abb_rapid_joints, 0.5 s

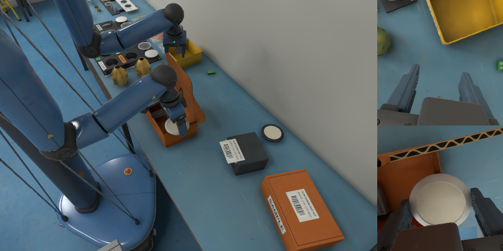R joints -30 -5 111 -1 -98 6, 386 -43 905, 13 5 -99, 40 -91 1, 87. L joints 9 -3 113 -19 -105 70, 404 341 936, 1 32 -95, 100 -9 -2, 60. Torso joints 776. Base. Camera 373 -604 1578, 6 63 -77, 100 -9 0
T_ROB_R: MoveAbsJ [-30.2,-5.1,110.9,-1.3,-98.0,6.1], vmax, fine, tool0;
T_ROB_R: g_MoveTo 86.9;
T_ROB_L: MoveAbsJ [9.5,-3.4,113.0,-19.0,-105.2,69.7], vmax, fine, tool0;
T_ROB_L: g_MoveTo 59.9;
Set_torso [776.3];
Set_base [0.0,0.0,0.0];

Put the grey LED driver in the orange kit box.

T_ROB_R: MoveAbsJ [-41.2,-1.9,95.8,-2.3,-86.4,17.3], vmax, fine, tool0;
T_ROB_R: g_MoveTo 84.3;
T_ROB_L: MoveAbsJ [7.3,17.9,76.7,-20.0,-94.1,87.3], vmax, fine, tool0;
Set_base [-0.2,0.0,0.0];
